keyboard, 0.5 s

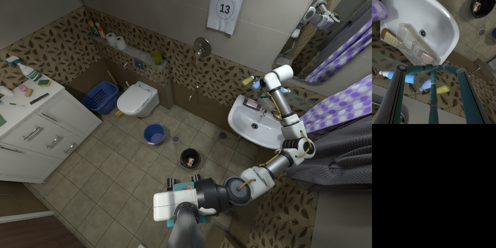R 518 790 617, 14 95 28, -85 -3 52, 0, tips 0 -9 197, 2 3 199, -5 1 199. Base. Head -7 63. Camera 1947, -1 89 45, 100 1 0

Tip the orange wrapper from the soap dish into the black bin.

> d111 r20 s1 k1 q10 l13 z48
